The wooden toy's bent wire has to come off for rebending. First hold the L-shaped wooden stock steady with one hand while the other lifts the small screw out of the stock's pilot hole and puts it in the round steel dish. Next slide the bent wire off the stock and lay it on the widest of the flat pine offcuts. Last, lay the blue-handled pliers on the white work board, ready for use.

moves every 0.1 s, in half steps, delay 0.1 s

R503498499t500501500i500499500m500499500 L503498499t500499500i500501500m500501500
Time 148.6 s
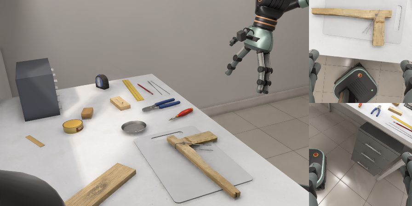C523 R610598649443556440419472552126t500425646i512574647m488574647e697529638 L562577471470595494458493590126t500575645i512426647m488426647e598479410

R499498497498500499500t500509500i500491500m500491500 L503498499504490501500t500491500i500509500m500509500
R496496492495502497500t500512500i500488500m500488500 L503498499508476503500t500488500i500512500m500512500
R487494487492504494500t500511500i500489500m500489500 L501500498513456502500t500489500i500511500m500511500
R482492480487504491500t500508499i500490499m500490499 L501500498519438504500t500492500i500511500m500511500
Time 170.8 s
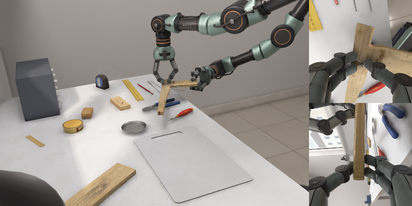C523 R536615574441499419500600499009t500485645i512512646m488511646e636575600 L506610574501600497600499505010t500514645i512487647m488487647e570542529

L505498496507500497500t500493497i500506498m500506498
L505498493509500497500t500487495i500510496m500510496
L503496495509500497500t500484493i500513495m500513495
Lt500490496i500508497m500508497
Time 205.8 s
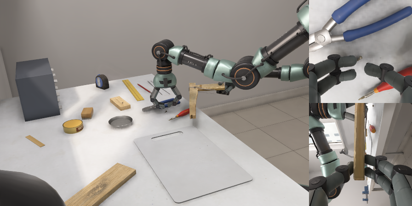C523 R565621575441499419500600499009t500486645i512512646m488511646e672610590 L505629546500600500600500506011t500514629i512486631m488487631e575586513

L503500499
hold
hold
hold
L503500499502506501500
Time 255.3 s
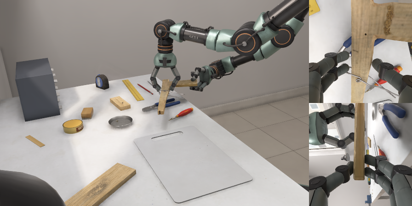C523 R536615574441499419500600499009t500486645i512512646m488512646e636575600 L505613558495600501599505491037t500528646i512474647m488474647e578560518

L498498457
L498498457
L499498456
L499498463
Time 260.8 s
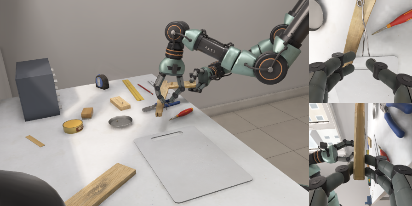C523 R534614569441499419500600499009t500486645i512512646m488512646e634574598 L507607515479597493595523523013t500515645i512486646m488484646e588576489

L516508501497476512500t500496499i500504499m500504499
L512514501497484508500t500505502i500497501m500498501
L509518501499490504500m500499501
L504520501499496502500i500497501
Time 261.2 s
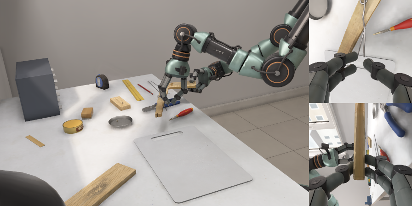C523 R534615569441499419500600499009t500486645i512512646m488512646e634574597 L509610515474596488589529534012t500515645i512487646m488486646e594578491

L503518499
L504514501
L506508502500498500500
L513502506500492500500
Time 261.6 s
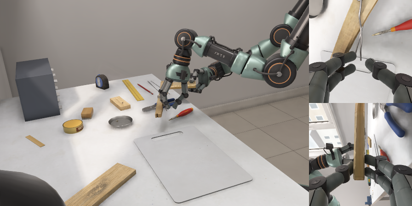C523 R534615569441499419500600499009t500486645i512512646m488512646e634574597 L509613515474596487589529535014t500516645i512485647m488485647e595579491

L519498511499484502500
L526496515499476502500
L529496518499470502500
L530496520498468499500
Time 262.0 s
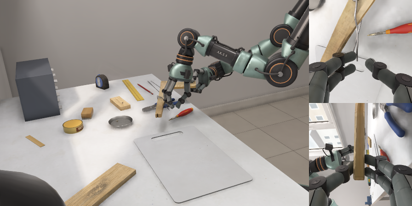C523 R534615569441499419500600499009t500486645i512512646m488512646e634574597 L514613518475595483582530549014t500516645i512485647m488485647e598579497

L529496522498468499500
L524496521497468501500
L520498521497472501500
L506498519496482502500
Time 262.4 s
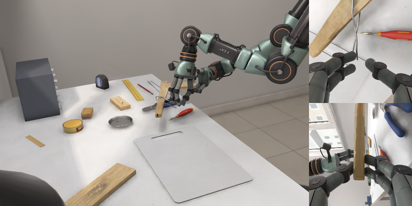C523 R534615569441499419500600499009t500486645i512512646m488512646e634574597 L519613522480595476570531565014t500516645i512485647m488485647e600578504

L493496517495492504500
L480496518494496505500
L475498522493496507500
L473498522492496509500
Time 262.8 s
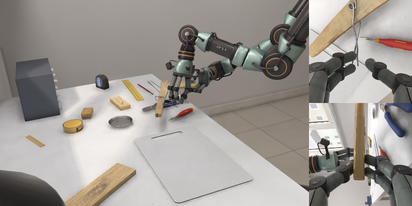C523 R534615569441499419500600499009t500486645i512512646m488512646e634574597 L515613526478593471565536567014t500516645i512485647m488485647e598576510

L475498522492496509500
L481496516495496507500
L488496511497498505500
hold
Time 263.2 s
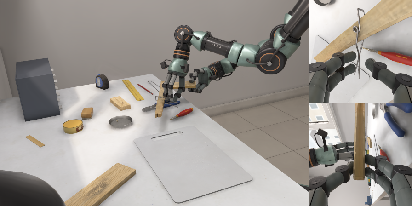C523 R534615569441499419500600499009t500486645i512512646m488512646e634574597 L510613529475591466562542567014t500516645i512485647m488485647e595573514

hold
hold
L499502497502502501500
L498504496502506501500
L499506494503508502500
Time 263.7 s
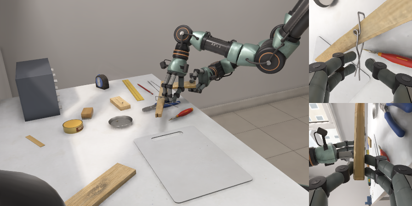C523 R534615569441499419500600499009t500486645i512512646m488512646e634574597 L510613529474591467562542566014t500516645i512485647m488485647e596574513

L499506494503508502500
L499506494502506501500
hold
L501500498500502500500
